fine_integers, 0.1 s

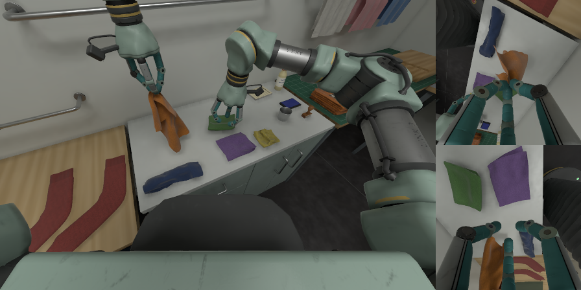R 506 -29 613, 6 15 -99, -96 29 -1, 30, tips 0 -23 147, 20 12 147, -20 12 147. L 492 183 744, 0 -2 -100, 21 98 -2, 0, tips 0 11 148, 5 -4 147, -5 -4 148. Base. Head 0 52. Camera 102 1 973, 62 0 -79, 0 -100 0
50593,-2949,61313,-17868,24170,1294,3045,0,-2295,14666,2007,1152,14690,-2029,1201,14709,49229,18328,74353,-3268,-31214,261,19,0,1074,14810,548,-424,14719,-490,-443,14797,0,0,0,-23,9019

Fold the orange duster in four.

50824,-3687,60982,-18337,23696,1362,3044,0,-2280,14661,2049,1179,14648,-2013,1204,14713,48773,17979,74409,-940,-31372,262,1649,0,-988,13630,-1650,976,13121,1689,1022,13070,-1,1,2,-26,9019
